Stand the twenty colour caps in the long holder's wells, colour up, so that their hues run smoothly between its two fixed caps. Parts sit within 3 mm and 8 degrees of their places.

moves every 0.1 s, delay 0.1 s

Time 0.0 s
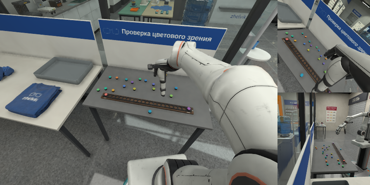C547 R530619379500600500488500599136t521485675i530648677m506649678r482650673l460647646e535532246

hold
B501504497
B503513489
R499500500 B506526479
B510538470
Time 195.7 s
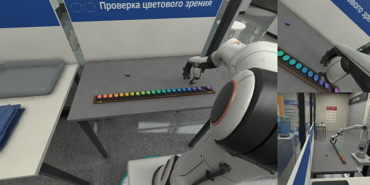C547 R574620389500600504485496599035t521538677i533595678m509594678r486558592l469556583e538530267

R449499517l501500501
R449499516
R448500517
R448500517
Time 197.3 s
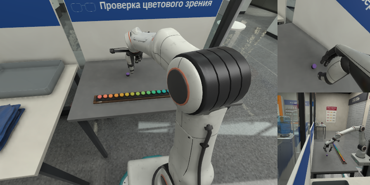C547 R485622419500600504488496599035t521538677i533595678m509594678r486557594l470556584e528534288

R486516504
R497511501
R502506499
hold
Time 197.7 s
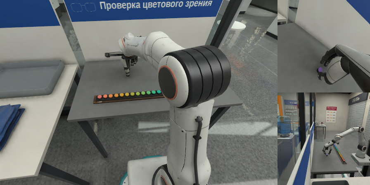C547 R480628421500600504488496599035t521538677i533595678m509594678r486557594l470556584e525536293

hold
hold
hold
R501505499t500503500i500498500m500497500
R501512499t500505500i500496500m500495500
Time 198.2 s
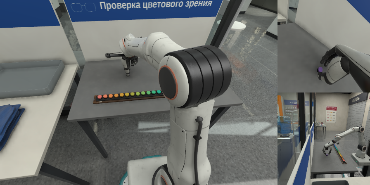C547 R480629421499600505488495599035t521538677i533595678m509594678r486557594l470556584e525536293

R501511499t500505500i500496500m500495500
R501505500t500505500i500495500m500495500
R501501499t500504500i500495500m500495500
Rt500504500i500495500m500495500
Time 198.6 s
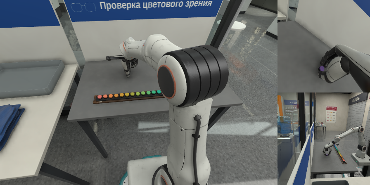C547 R480633421499600505488495599024t521544677i533590678m509588678r486557594l470556584e525537294

Rt500504500i500495500m500495500
Rt500500499i500495500m500500499
Ri500498500
Rt500506499m500497499
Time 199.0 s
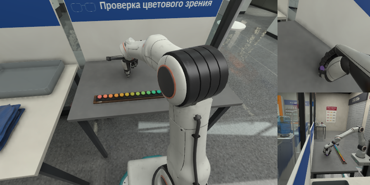C547 R480633421499600505488495599017t521546677i534584678m509584678r486557594l470556584e525537294

Rt501510498i499498499m500495499r500500496l500500497
Rt501507499i500499499m500496500l501500496
Ri500498499m500496499r500500496
Rt500507498r500500496l501501496
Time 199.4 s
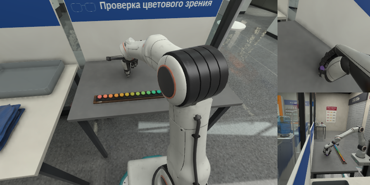C547 R480633421499600505488495599016t522547677i534584678m509584678r486557591l470556582e525537294

R501498500t500508498i499497499r500501496
R501491499m499495498r500501496l501501497
R503482498r500501496l500501497
R515474495r500501496l500501497
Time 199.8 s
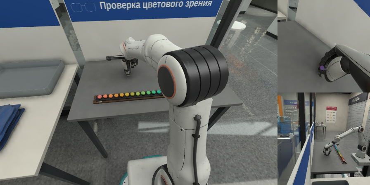C547 R480632420499600504488496599016t522547677i534584678m509584678r486557586l470557578e525536293

R529472491
R541477487t500508498i499496499r500501497l500501497
R547487484t500509498m500495498r500501497
R550494484t500510497r499502498l500501498
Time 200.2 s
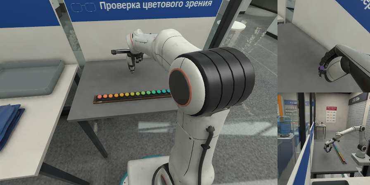C547 R491622417499600505488495599015t522547677i533584678m508584678r486558582l469558574e530533286

R551497484m500494497r499502499
R550499484r499502499
R551500483
R552500483
